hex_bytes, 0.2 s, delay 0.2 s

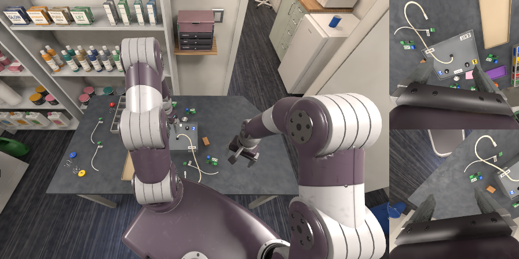R 188 659 291, 0 100 0, -86 0 51, 94. L -132 694 483, 0 100 0, -86 0 51, 94. Base. Camera 945, 0 83 55, 100 0 0

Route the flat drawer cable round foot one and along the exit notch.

77770E7FF8008008000008326908367ED7EEB61262800800800
